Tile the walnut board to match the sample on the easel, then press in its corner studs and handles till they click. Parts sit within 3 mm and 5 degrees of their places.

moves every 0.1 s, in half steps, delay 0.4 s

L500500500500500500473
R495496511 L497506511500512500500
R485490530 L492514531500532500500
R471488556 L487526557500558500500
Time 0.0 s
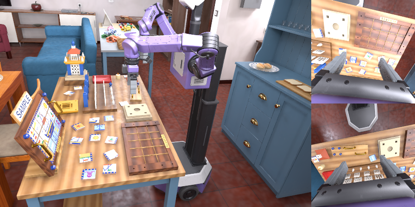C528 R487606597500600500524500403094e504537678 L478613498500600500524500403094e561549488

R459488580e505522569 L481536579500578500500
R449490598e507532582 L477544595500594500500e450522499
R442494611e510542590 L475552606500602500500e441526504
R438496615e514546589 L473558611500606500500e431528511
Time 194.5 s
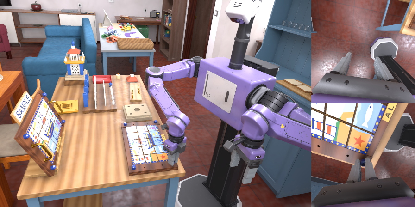C528 R531671434500600500572500570016e505600512 L582633384500600500477500597067e663600380

hold
R500510500e500512503
R500516500
R500522500
R500526500500500500500
R500526500
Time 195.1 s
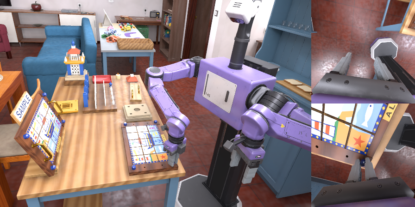C528 R531672434500600500572500570016e505600512 L582633384500600500477500597067e663600380

hold
hold
hold
hold
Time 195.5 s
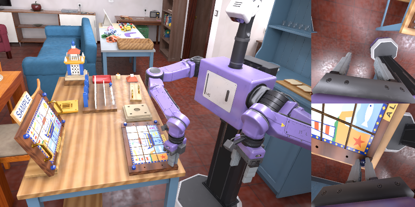C528 R531672434500600499572501570016e505601512 L582633385500600500477500597067e663600380

R500510500
R500498500
R500496500
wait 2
R500496500500500500510
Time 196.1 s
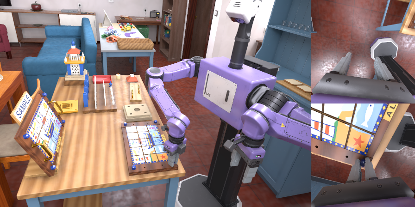C528 R531673434500600500572501570016e505601512 L582633385500600500477500597067e663600380

R500496500500500500504
R500498500
hold
hold
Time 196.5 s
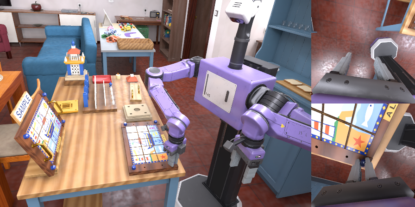C528 R531672434500600500572500570021e505601512 L582633384500600500477500597067e663600380

hold
hold
hold
hold
R500496500
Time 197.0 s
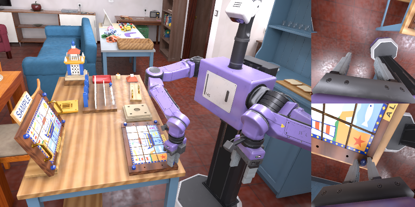C528 R531672434500600500572500570019e505601512 L582633384500600500477500597067e663600380

R500494500
R500492500
hold
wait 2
R500484500500500500504e497498506
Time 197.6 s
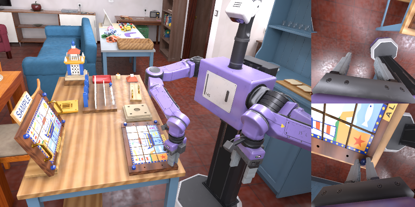C528 R531671434500600500572500570020e505600512 L582633384500600500477500597067e663600380

R499468507
R491460535500504500500
R481464571500506500500e466472564
R469474612500510500500e452474607
R462480639501512499500e451480634
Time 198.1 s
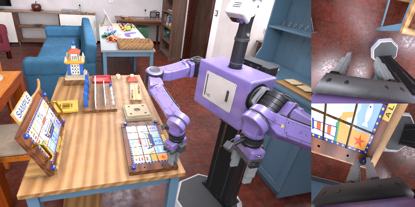C528 R531670434500600500572500570023e505600512 L582633384500600500477500597067e663600380

R458486655501514499500e460480651
R459488658501516499500e474484656
R460492659503516500500e488488667
R460492659503516500500e505492672
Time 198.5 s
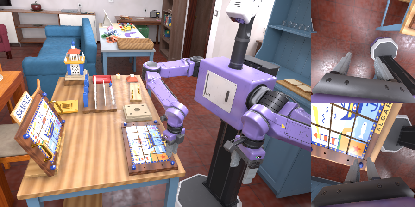C528 R529664443500600499574501568024e500595522 L582633384500600500477500597067e663600380

R457496659503516500500e525498672
R450496658501516499500e546502673
R433496647501516499500e562508666
R417496640503516500500e574510650
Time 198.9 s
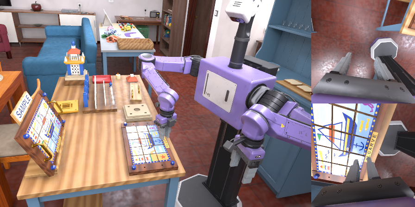C528 R522662467500600499579501562024e494592549 L582633384500600500477500597067e663600380

R412498637503516500500e584514635
R416500641503516500500
R429500648503516500500
R443500654503516500500
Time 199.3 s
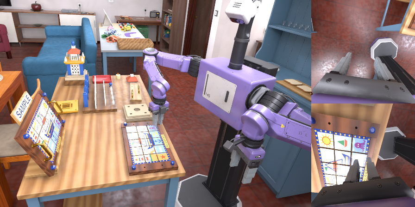C528 R512661497500600499585501553024e500593580 L582633384500600500477500597067e663601380

R460500659503516500500
R473500663501516501500
R490500666501516501500
R504502665503516500500
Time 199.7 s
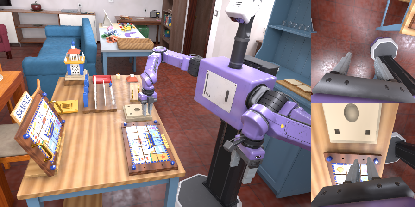C528 R497660521500600499590500544024e516595603 L582633384500600500477500597067e663600380

R507502665501516499500
R501502663501516499500
R485502661501516499500
R471502662503516500500
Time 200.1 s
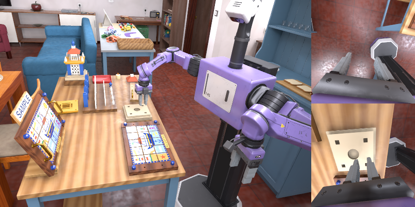C528 R491660549500600499594501535024e540599618 L582633384500600500477500597067e663600380

R461504660503516500500
R459506660503516500500
R461506649501514501500
R465506636501514501500
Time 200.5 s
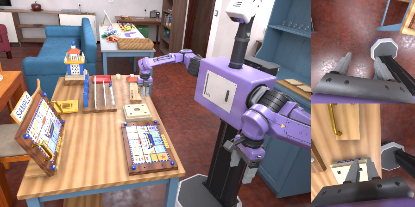C528 R491660577500600499597500526024e562602623 L582633384500600500477500597067e663600380

R472508612501512501500
R477510587503510500500
R485508553
R492504526
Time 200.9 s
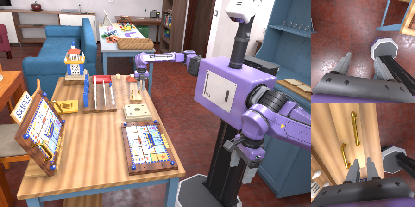C528 R484661604500600499599500517024e566603623 L582633384500600500477500597067e663600380

hold
hold
hold
R503516503
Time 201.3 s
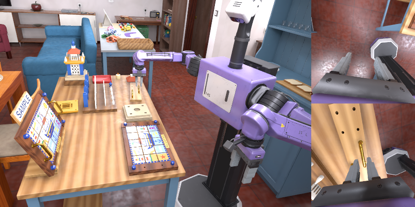C528 R480662620500600499599500511024e563604623 L582633384500600500477500597067e663600380

R503534506
R503542506
R501536504
R501522501
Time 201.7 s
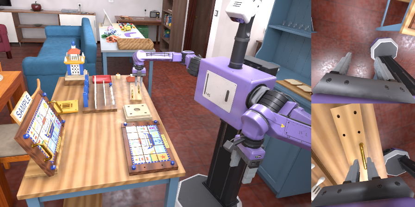C528 R480662622500600500599500511024e563604623 L582633384500600500477500597067e663600380

hold
hold
hold
R500500500500502500476
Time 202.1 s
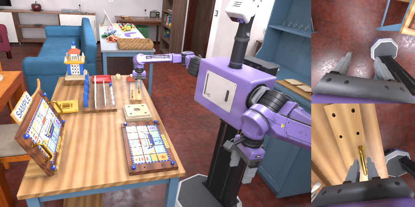C528 R480669623500600500599500510024e563605623 L582633384500600500477500597067e663600380

hold
hold
hold
R500498500
R500482500
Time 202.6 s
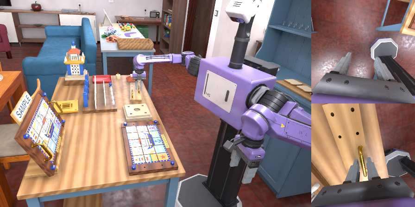C528 R480670623500600500599500510012e563605623 L582633384500600500477500597067e663600380

R500462494
R504452467500510500500e507492501
R506456433500524500500e504490501
R510466392500538500500
R511474368500546500500
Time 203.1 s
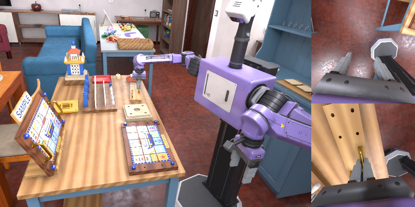C528 R480668623500600500600500510009e563605623 L582633384500600500477500597067e663600380

R513482351499554499500
R515488347497558500500
R515490344497560500500
R515492344497560500500
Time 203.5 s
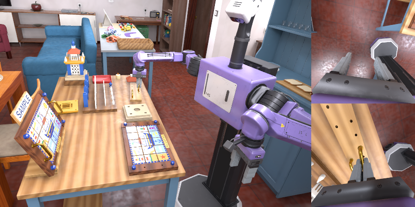C528 R481661610500600501600500494009e564603623 L582633384500600500477500597067e663600380

R515494344499560499500
R513496346499560499500
R513498346499560499500
R513498346497562500500
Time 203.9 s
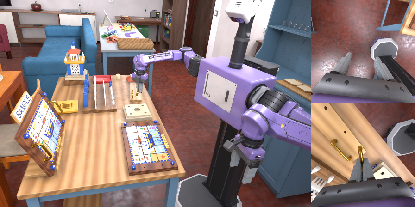C528 R484659584499600501592501461009e559598623 L582633384500600500477500597067e663600380

R516500346497562500500
R515500344499560501500
R515502344499558501500
R513504348499554501500
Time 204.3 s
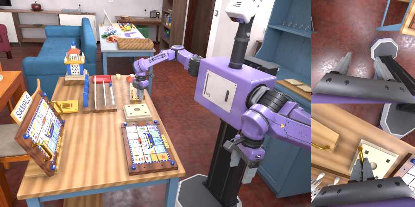C528 R486658557500600501572500430009e544595620 L582633384500600500477500597067e663600380

R512508364497546500500
R510512390497536500500
R506520431
R502526466500510500500
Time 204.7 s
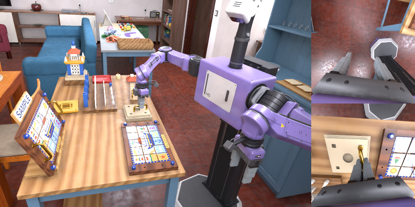C528 R489658530500600501542501409009e523596609 L582633384500600500477500597067e663600380

R500522492
hold
hold
hold
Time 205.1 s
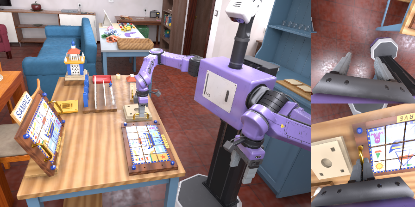C528 R491661512500600500524500403009e509597594 L582633384500600500477500597067e663600380

hold
hold
hold
R499498499
hold
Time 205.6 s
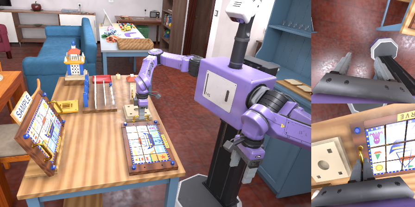C528 R491663512500600500523500403009e507597593 L582633384500600500477500597067e663600380

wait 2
R499506501499500501500
R499516501
R500522503
R500524500
R500522500
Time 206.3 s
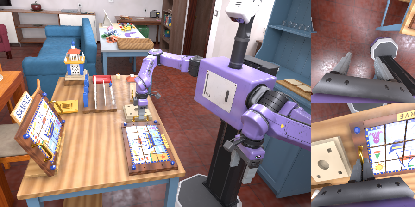C528 R491663511500600500523500403009e507597593 L582633384500600500477500597067e663600380

R500520500
R500514500
hold
R500502500
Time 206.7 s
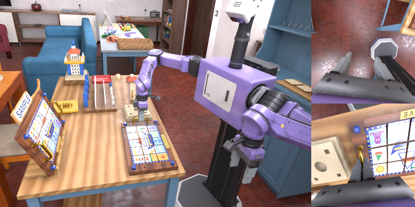C528 R491667512500600500523500403009e507598593 L582633384500600500477500597067e663600380

hold
hold
R500508500
R500516500
R500520500
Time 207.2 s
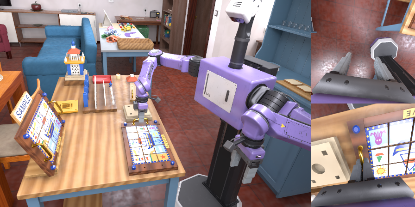C528 R491669512499600500523500403009e507599593 L582633384500600500477500597067e663600380

R500524500
R500524500
hold
hold
hold
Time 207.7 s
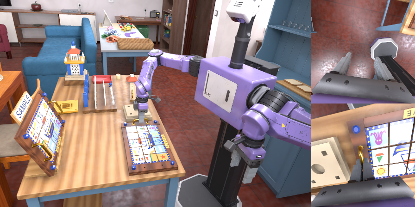C528 R491669512499600500523500403009e507599592 L582633384500600500477500597067e663600380

hold
R500508500e501510501
R500496500
R500494500500500497500
R500492500
